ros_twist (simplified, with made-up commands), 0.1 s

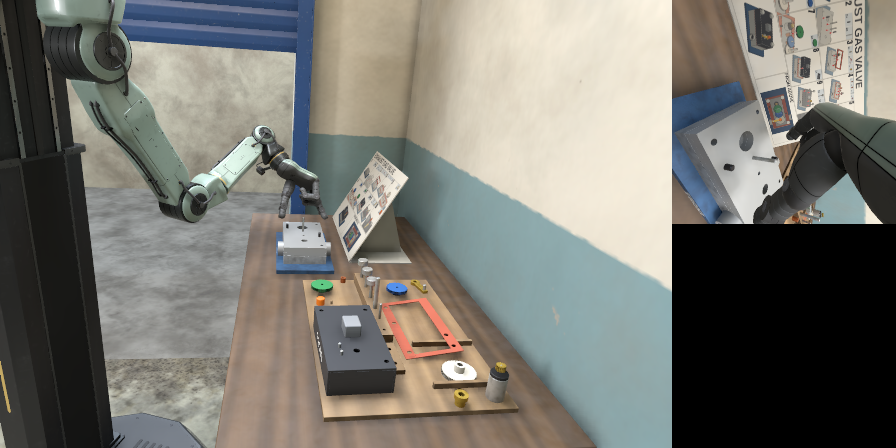R 376 473 923, 28 -55 -79, 85 52 -6, 78, tips 21 -11 148, 20 121 150, 8 52 89, -13 48 79. Base. Camera 748 -782 1343, -20 92 -32, 97 23 7

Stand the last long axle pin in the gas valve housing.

twist: {linear: {x: 0.000, y: 0.000, z: 0.000}, angular: {x: 0.00, y: 0.00, z: 0.00}}
gripper: {position: 0.082}
thumb: {thumb_x: 0.000, thumb_y: 0.000, thumb_z: 0.000}
index: {index_x: 0.000, index_y: 0.000, index_z: 0.000}
middle: {middle_x: 0.000, middle_y: 0.000, middle_z: 0.000}
ring: {ring_x: 0.000, ring_y: 0.000, ring_z: 0.000}
cmd_vel: {linear: {x: 0.000, y: 0.000}, angular: {z: 0.00}}
